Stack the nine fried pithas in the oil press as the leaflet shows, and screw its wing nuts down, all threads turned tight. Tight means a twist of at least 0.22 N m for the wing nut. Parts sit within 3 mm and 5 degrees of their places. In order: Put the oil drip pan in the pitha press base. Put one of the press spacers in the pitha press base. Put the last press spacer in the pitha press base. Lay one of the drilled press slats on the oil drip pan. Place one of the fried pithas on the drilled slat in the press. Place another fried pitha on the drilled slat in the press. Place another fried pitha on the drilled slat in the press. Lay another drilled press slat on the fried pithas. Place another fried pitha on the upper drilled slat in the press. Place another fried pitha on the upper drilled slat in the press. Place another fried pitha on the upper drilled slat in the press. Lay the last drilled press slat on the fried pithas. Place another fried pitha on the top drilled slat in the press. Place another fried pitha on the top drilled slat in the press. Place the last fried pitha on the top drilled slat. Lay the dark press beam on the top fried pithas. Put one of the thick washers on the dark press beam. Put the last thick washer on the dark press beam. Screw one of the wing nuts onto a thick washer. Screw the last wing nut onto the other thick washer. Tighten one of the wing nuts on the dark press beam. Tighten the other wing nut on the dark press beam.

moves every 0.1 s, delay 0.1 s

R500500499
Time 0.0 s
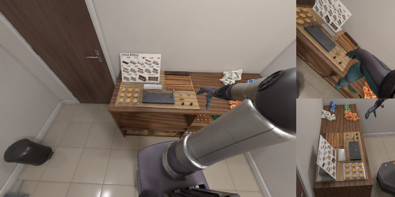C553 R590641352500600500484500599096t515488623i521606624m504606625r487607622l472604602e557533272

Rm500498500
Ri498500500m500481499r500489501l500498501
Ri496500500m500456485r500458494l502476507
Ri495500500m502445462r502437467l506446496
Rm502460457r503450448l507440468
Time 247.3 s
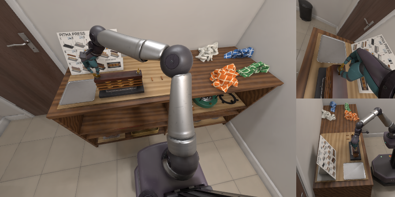C553 R421603376500600501402500518014t515526625i515567625m506543574r490540566l479539559e523554325

R502499499499452500500
R502499498500452500500
R502500499500454500500
R502501498500468500500
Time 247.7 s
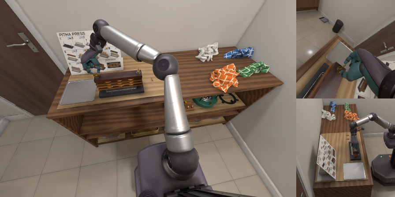C553 R422603376500600501405500469014t515526625i515567625m506543574r490540566l479539559e517565334

R502501498499483500500
hold
R502499499500499500500
hold
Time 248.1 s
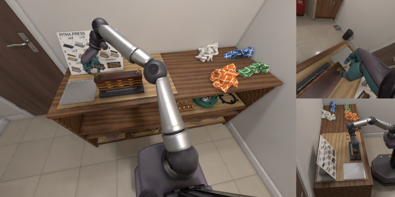C553 R422603376500600500414500449014t515526625i515567625m506543574r490540566l479539559e508572336

hold
R501501500500503500500
R502504500500505500500
R502508500500505500500
R502511499
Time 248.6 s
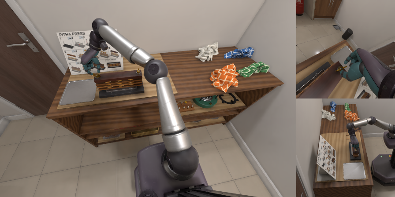C553 R422604376500600500413500451014t515526625i515567625m506543574r490540566l479539559e509572337

R501511499
R501509499500502500500t500501500
R501505499500513500500t501508499i501494499m500500499r500500499
R501501499501525500500t500502500i500498500m501500500r500501500
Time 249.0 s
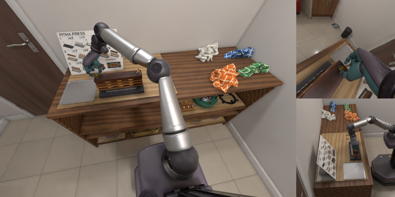C553 R422608376500600500411500454014t515526625i515567625m506543574r490540566l479539559e512572337

R502499500501535501500t501509498i501493498m500500499r500500499l500500499e533470487
R501499499500538501500t500499500i499501500m500500501r500500501l500499500
R501499499500539501500i499501501
R501499500500537501500t503498500i499502501l500500501
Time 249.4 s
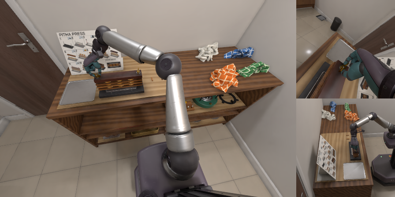C553 R422608376500600500401500486008t512530624i516563624m506543574r490540566l479539559e521563333

R501499500501526501500t505500501
R502499500500514501500t506500500
Rr500500499
Rt507500500
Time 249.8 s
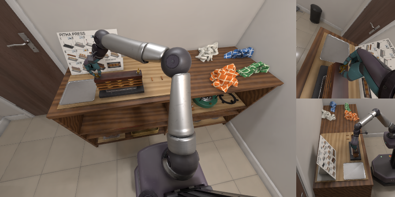C553 R422608377500600500402500520010t511528624i516564625m506543574r490540567l478539560e524554326

Rt507500501i498502501
R501499499501501500500t507500501i498503501
R501499499501516499500t507500500
R500500499500537499500t507500500
